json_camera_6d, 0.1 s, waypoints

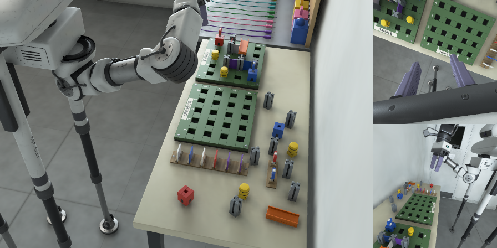R 46 -339 1281, 20 66 72, 34 64 -68, 52. Base. Camera 1807, 0 -73 -69
{"arm": {"position": [0.046, -0.339, 1.281], "rotation": [0.919, -0.382, 0.096, 0.340, 0.645, -0.685], "gripper": 0.052}, "base": [0.000, 0.000, 0.000]}

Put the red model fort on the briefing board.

{"arm": {"position": [0.046, -0.297, 1.238], "rotation": [0.952, -0.302, 0.051, 0.248, 0.664, -0.706], "gripper": 0.052}, "base": [0.000, 0.000, 0.000]}
